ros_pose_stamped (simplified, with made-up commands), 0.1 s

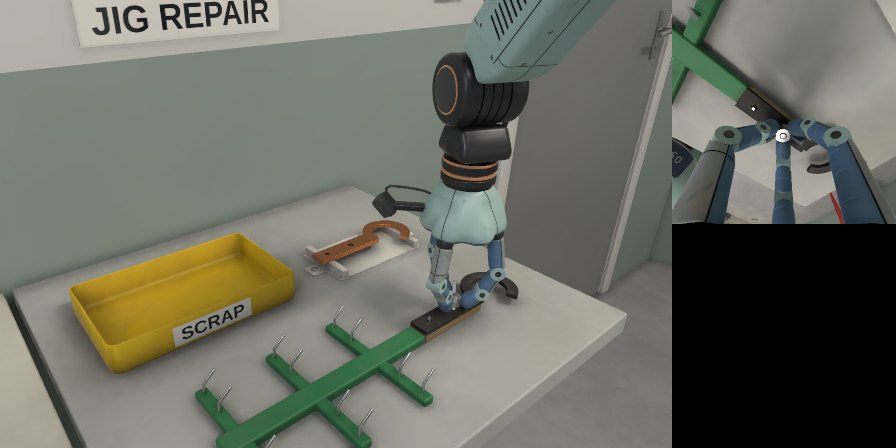R 418 -96 855, 0 0 -100, 33 -94 0, 14, tips 0 -15 146, 12 6 145, -14 7 146. Base. Camera 26 314 1225, 76 -47 -45, -52 -85 0
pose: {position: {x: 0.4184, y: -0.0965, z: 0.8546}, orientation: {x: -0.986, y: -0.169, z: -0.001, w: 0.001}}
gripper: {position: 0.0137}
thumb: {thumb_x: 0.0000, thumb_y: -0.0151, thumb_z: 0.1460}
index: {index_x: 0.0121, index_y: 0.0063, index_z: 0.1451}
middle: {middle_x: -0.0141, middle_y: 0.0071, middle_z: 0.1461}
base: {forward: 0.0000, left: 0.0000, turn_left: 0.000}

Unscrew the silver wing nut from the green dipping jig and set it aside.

pose: {position: {x: 0.4185, y: -0.0974, z: 0.8546}, orientation: {x: -0.917, y: -0.398, z: -0.001, w: 0.001}}
gripper: {position: 0.0000}
thumb: {thumb_x: 0.0000, thumb_y: -0.0070, thumb_z: 0.1429}
index: {index_x: 0.0052, index_y: 0.0027, index_z: 0.1415}
middle: {middle_x: -0.0038, middle_y: 0.0029, middle_z: 0.1412}
base: {forward: -0.0001, left: 0.0000, turn_left: 0.000}
